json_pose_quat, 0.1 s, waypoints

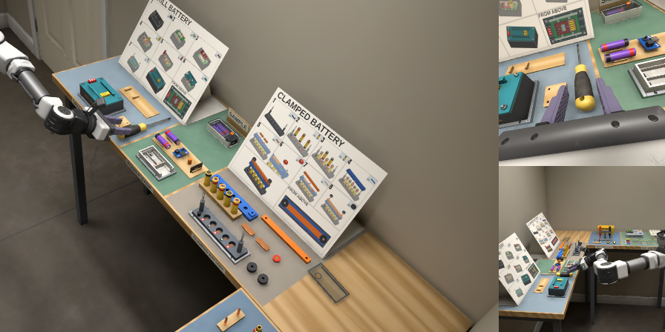R 783 -170 48, 88 -1 -47, -2 -100 0, 46. Base. Camera 144 -1223 1111, 56 46 -69, 74 -65 17
{"arm": {"position": [0.783, -0.170, 0.048], "rotation": [0.003, 0.857, -0.008, 0.515], "gripper": 0.046}, "base": [0.000, 0.000, 0.000]}

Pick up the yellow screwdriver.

{"arm": {"position": [0.785, -0.170, 0.046], "rotation": [0.001, 0.859, -0.008, 0.512]}, "base": [-0.001, 0.000, 0.001]}
